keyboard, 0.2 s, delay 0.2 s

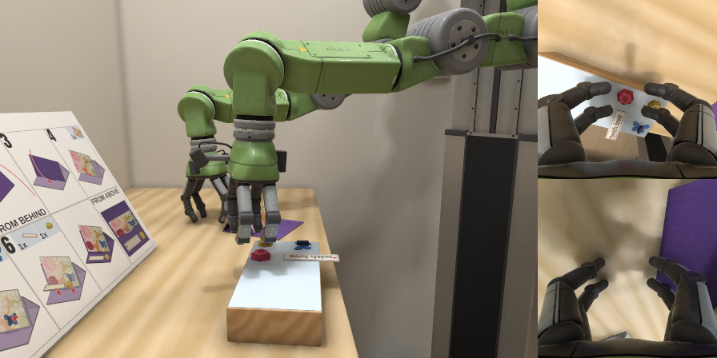R -135 252 908, 9 100 -4, 89 -10 -45, 60, tips 18 -38 146, 18 38 146, -18 38 146, -18 -38 146. L -31 198 579, -6 100 0, -23 -1 97, 40, tips 18 28 131, 18 -28 130, -18 -28 131, -18 28 131. Base. Camera 274, 0 18 98, 100 1 0

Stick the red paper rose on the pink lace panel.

R> r1 x1
